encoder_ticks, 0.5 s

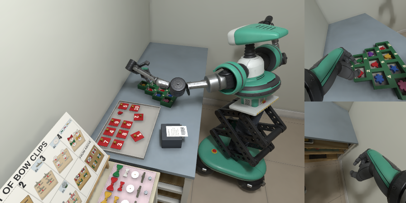R joints 18 64 56 135 85 -115 24, 364 -385 225, 0 0 -100, 100 -1 0, 10, tips 15 29 124, 15 65 126, 6 44 74, -10 40 66, -22 39 59. L joints 87 62 -44 49 109 -106 -50, 540 466 104, -32 -28 -91, -65 76 -1, 11, tips 15 -28 124, 15 -66 126, 7 -43 74, -10 -40 66, -21 -39 60. Torso joints 110. Base. Camera -447 1177 928, 61 -46 -64, -60 -80 0
2247,2772,2690,3582,3015,737,2323,10,15,29,124,15,65,126,6,44,74,-10,40,66,-22,39,59,3041,2755,1550,2601,3293,846,1481,11,15,-28,124,15,-66,126,7,-43,74,-10,-40,66,-21,-39,60,110,0,0,2048

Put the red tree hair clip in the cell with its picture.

2248,2772,2690,3583,3016,736,2323,11,15,29,124,15,65,126,6,44,74,-10,40,66,-21,40,59,2996,2823,1580,2727,3347,858,1549,11,15,-28,124,15,-66,126,6,-43,74,-10,-41,65,-21,-39,60,110,0,0,2048
